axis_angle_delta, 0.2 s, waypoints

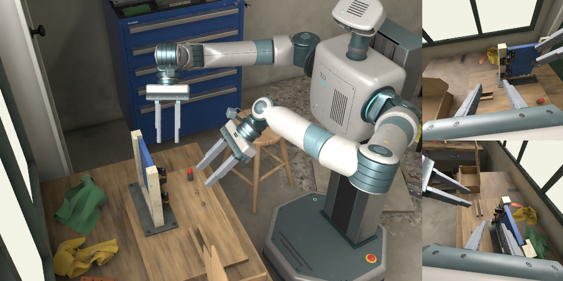R 729 -51 278, 33 58 -74, 88 -47 2, 43. L 685 108 243, 72 -10 -69, -14 -99 0, 61. Base. Camera 1151 1019 1274, -35 -66 -66, -88 48 -1

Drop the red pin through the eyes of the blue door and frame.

right position: -5.6 -3.3 -8.1; rotation: 0.07 -0.01 -1.00 19.9
left position: 0.1 0.0 0.0; rotation: -0.29 -0.95 0.14 0.5
base: 0.1 0.0 0.0
